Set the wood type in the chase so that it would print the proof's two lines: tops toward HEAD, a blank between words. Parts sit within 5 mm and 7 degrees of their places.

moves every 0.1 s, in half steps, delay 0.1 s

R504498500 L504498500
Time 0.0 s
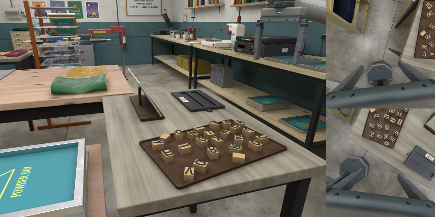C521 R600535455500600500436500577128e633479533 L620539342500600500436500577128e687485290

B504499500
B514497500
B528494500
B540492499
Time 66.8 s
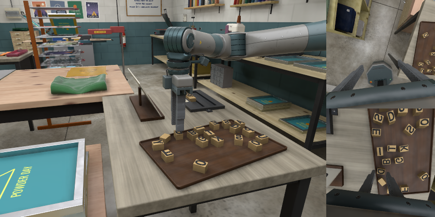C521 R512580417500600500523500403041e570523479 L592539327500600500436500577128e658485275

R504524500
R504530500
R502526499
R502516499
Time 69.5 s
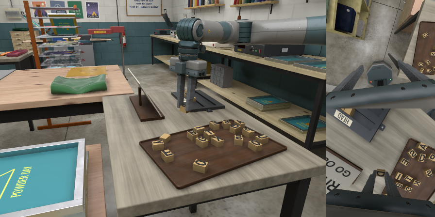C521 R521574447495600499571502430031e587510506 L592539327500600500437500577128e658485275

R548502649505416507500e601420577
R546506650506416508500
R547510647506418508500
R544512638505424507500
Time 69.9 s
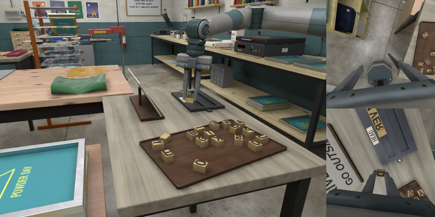C521 R530575477491600498598508481031e610491524 L592539327500600500436500577128e659485275

R540516624507430506500
R531516596506446504500
R522516564504462505500
R512510534503480503500
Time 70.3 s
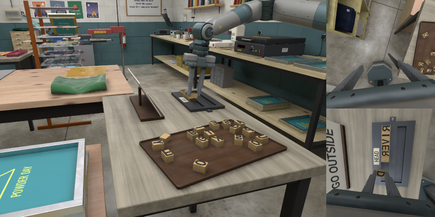C521 R536578496489599497598511518031e619485528 L592539327500600500436500577128e658485275

hold
hold
hold
hold
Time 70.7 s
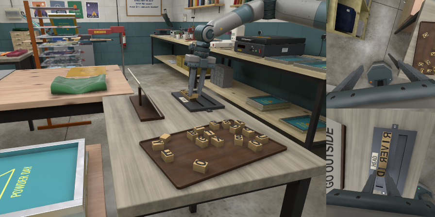C521 R537580501488599497596512527031e621485529 L592539327500600500436500577128e658485275

R504508498
R504518498500498500500
R504524500
R503520501
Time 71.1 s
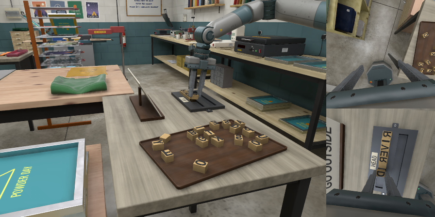C521 R537583500488599497595512527031e621485528 L592539327500600500437500577128e658485275

R505512502
R508504503499500498500
R507502501501500493500
R504502500505500485500
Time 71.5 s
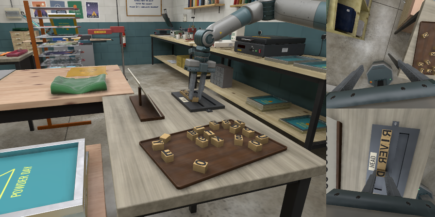C521 R537585501489599497596511527031e620486528 L592539327500600500436500577128e658485275

R501506502505500481500
R500508504506500482500
R500508506
R502502504501500497510
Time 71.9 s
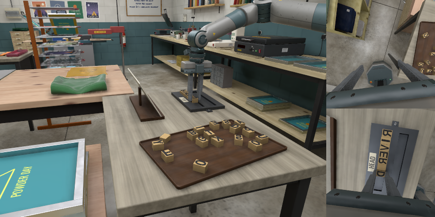C521 R537586501500600500596500528031e614489525 L592539327500600500436500577128e658485275

hold
R503498501
hold
hold
hold
